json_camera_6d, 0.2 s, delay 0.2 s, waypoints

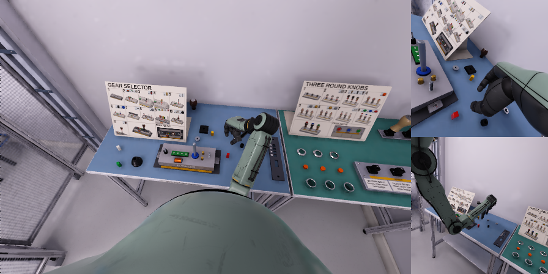R 122 4 845, -12 60 79, -43 -75 50, 18, tips 20 30 149, 20 82 150, 8 52 90, -14 48 80. Base. Camera 1647, 0 -58 -81
{"arm": {"position": [0.122, 0.004, 0.845], "rotation": [-0.896, 0.280, -0.344, -0.428, -0.751, 0.503], "gripper": 0.018, "thumb": [0.020, 0.030, 0.149], "index": [0.020, 0.082, 0.150], "middle": [0.008, 0.052, 0.090], "ring": [-0.014, 0.048, 0.080]}, "base": [0.000, 0.000, 0.000]}

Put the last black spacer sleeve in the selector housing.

{"arm": {"position": [0.193, 0.009, 0.873], "rotation": [-0.969, -0.068, -0.240, -0.073, -0.842, 0.535], "gripper": 0.018, "thumb": [0.019, 0.031, 0.148], "index": [0.020, 0.082, 0.150], "middle": [0.007, 0.052, 0.089], "ring": [-0.014, 0.048, 0.080]}, "base": [0.000, 0.000, 0.000]}
